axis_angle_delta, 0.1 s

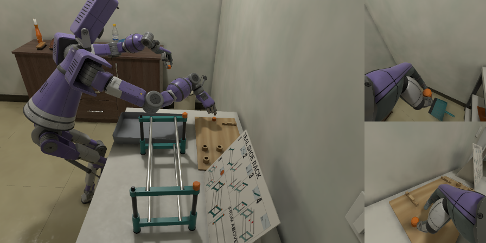R 674 -406 79, 39 -2 -92, -7 -100 0, 21, tips 15 22 125, 15 72 126, 6 44 75, -10 40 66. L 634 27 218, 9 -38 -92, -97 -24 0, 10, tips 16 -28 125, 16 -62 126, 7 -45 63, -10 -43 56. Base. Camera -186 -1328 830, 48 68 -56, 83 -55 4

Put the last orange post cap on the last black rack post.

right position: 0.7 0.0 -1.8; gripper: 2.1; thumb: 0.0 0.1 0.0; index: 0.0 0.0 0.0; middle: 0.0 0.0 0.0; ring: 0.0 0.0 0.0
left gripper: 0.0; thumb: 0.1 -1.1 -0.2; index: 0.2 1.0 -0.2; ring: 0.0 0.0 0.0
base: 0.0 0.0 0.0
